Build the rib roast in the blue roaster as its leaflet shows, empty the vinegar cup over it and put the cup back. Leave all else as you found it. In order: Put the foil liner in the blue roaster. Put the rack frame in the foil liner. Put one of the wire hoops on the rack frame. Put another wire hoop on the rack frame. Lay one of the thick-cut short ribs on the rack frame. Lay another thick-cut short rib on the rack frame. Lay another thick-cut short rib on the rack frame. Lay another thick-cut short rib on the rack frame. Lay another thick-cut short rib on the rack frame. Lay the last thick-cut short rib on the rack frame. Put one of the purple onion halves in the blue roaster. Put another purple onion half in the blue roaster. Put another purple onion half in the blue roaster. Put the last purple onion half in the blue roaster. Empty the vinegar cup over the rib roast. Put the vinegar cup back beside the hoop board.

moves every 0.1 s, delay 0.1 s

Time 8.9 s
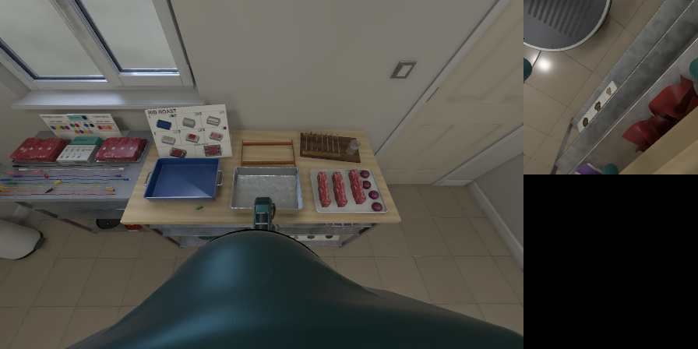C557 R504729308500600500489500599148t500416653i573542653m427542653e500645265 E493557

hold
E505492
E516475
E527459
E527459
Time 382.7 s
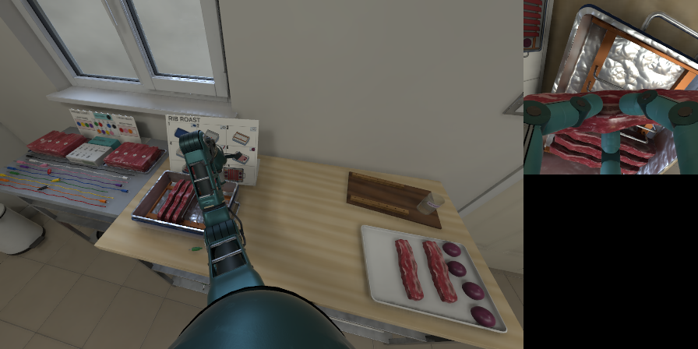C547 R456637370492600500471498404023t500482651i516509650m479512652e476619305 E500547

R470500486499521508500i488496494m520487488
R471500487498520508500t499509496i488496495m520487489
R472501487498519507500t499508496i489497495m519487489
R477503489499516505500t499508496i489497495m519487489
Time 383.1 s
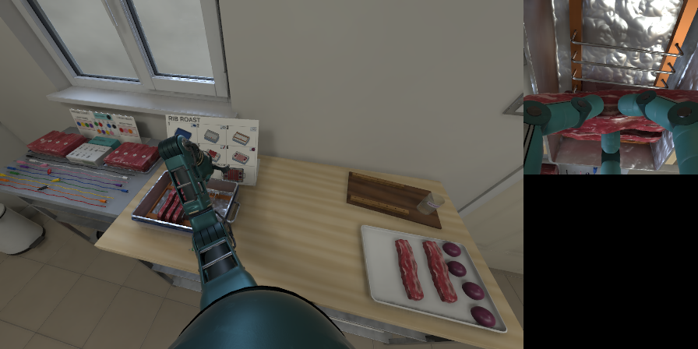C547 R442638364480598503441491420021t500483650i515508650m479512652e469619302 E500547

R484505492500512504500t499508496i489497495m519487489
R492504496t499508496i489498495m519487489
R498501499t499508496i489498495m519487489
R500499500499500501500t500509496i488493493m518489491
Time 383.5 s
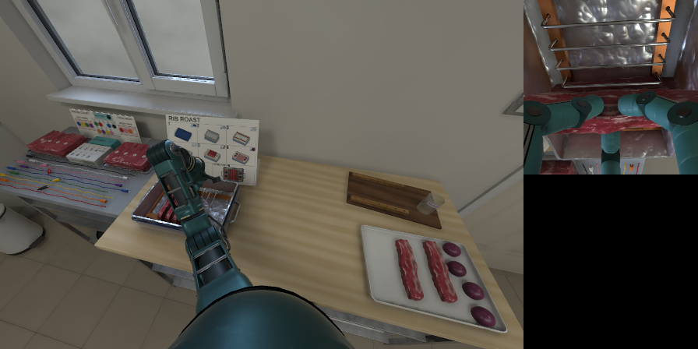C547 R436640361477597506431487429021t500483650i515508650m479512652e466620299 E500547

hold
R500499500500500500500
hold
hold
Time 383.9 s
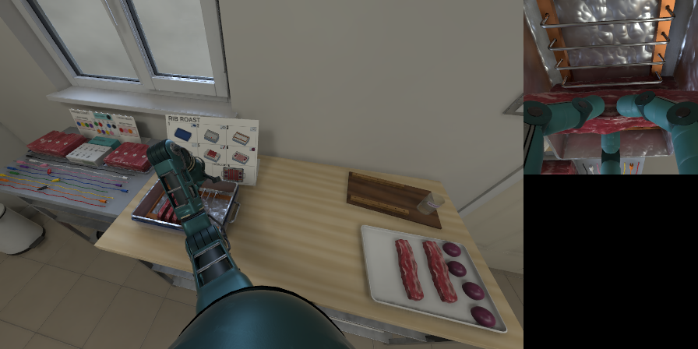C547 R435640361476597505431487429020t500484650i513508649m479512652e466619299 E500547

R506504498502500508500
R511510498504500515500
R513515498505500518500
R510515498504500518500
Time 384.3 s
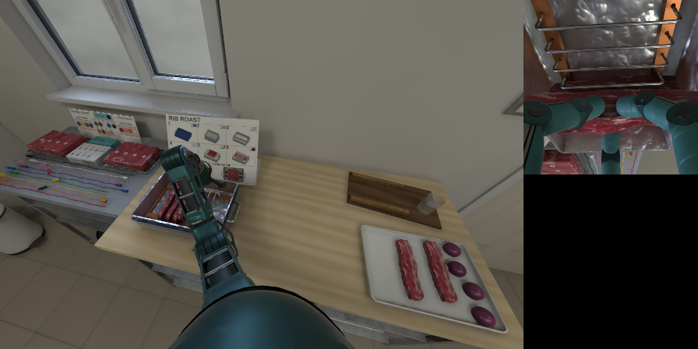C547 R437642361466594508432482429020t500485650i513508649m479512652e471624297 E500547

R505514498502500512500
R500513499501500506500
R498510499
R499507500
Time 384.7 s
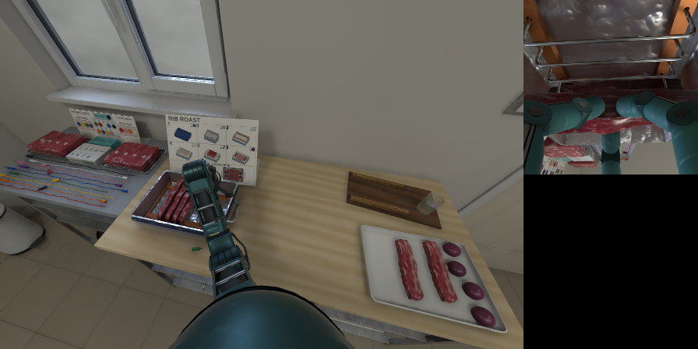C547 R439649360449585512437472428020t500485650i513508649m479512652e479632292 E500547

R500504500
R501503500
R501502499500500497500
R500502500499500494500
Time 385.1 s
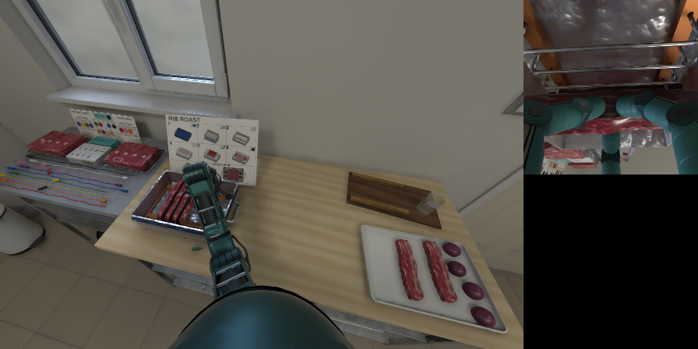C547 R439651360450586512437473428020t500485650i513508649m479512652e479633291 E500547

R496503501497501489500
R493505502496501485500
R492506502496500485500
R492508501496500487500t500505497
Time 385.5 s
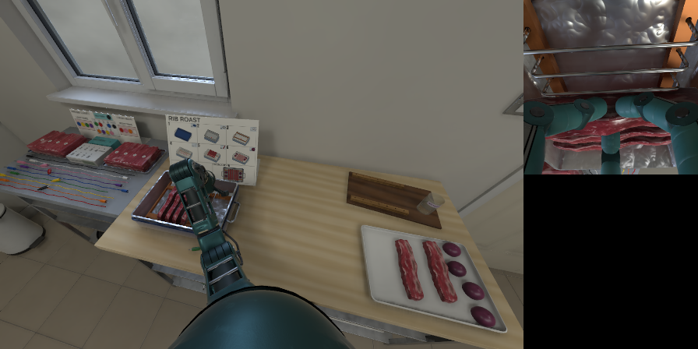C547 R437653361465593508433481429019t500487649i513507649m478513652e474629293 E500547

R493509501497501489500m520489490
R494508501498501491500
R497504501499500495500
R499501500500500498500
